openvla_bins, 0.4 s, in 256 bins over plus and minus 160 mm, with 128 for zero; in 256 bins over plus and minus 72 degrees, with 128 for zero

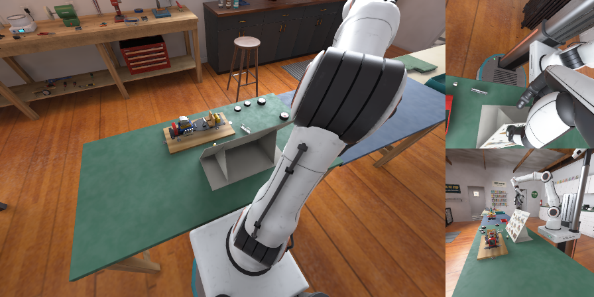R 333 -147 628, -13 31 94, -14 93 -33, 23, tips 21 35 177, 22 97 178, 9 62 105, -14 57 94, -30 56 85. Base. Camera 733, 0 -61 -79

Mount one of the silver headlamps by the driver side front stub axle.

187 178 171 113 157 169 43 128 128 128 128 128 128 128 128 128 128 128 128 128 128 128 128 128 128
